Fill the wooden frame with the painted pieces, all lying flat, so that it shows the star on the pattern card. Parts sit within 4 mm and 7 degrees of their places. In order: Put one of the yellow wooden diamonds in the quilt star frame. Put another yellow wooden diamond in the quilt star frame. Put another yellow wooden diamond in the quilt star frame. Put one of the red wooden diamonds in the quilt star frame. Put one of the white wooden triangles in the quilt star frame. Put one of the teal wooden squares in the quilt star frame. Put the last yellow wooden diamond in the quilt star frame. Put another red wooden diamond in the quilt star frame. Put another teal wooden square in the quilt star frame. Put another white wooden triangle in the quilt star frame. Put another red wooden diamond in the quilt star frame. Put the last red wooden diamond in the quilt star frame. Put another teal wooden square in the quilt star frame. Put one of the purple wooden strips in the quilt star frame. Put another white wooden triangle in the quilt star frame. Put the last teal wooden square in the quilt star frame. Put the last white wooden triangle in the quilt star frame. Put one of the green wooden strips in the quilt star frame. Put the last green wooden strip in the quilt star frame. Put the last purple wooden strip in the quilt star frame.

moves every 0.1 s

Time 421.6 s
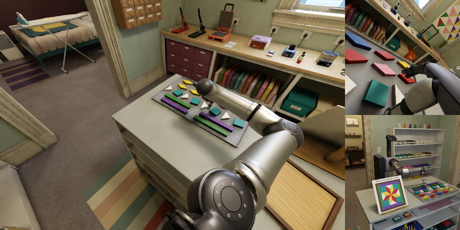C547 R555617380509599512592487536081t513489603i520589604m505590605r492534556e576579306 E450547

R507484489490491507500e507496490
R505486491492493505500e506497491
R503488493495494504500e505498492
R502491495496496503500e504497494
hold
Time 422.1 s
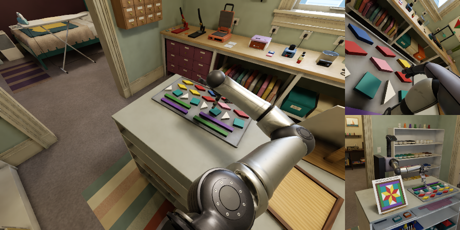C547 R558611377501600501589498546081t513489603i520589604m505590605r492534556e579578302 E450547

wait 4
R499499499
R498499499
R498498499
hold
hold
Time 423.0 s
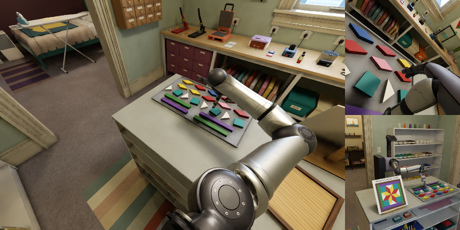C547 R558610376500600500588500547081t513489603i520589604m505590605r492534556e579577302 E450547

hold
R507496503t500502501i500496501m500498500
R517493506t500510501i500486501m500489500
R532492512t500511501i500486501m500488500
R543493516t500514501i500489500m500488500
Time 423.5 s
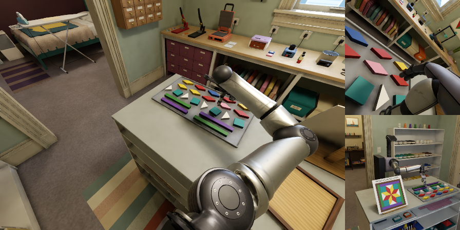C547 R563608378500600500588500547069t513497605i520577606m505581605r492534556e579577301 E450547

R554495521501499500500t500511500i500491500m500488500
R561497524t500506500i500496500m500495500
R565503525t500504500i500496500m500495500
R564509525t500502500i500500499m500499500
R557518522t500507500i500498500m500496500r500500499
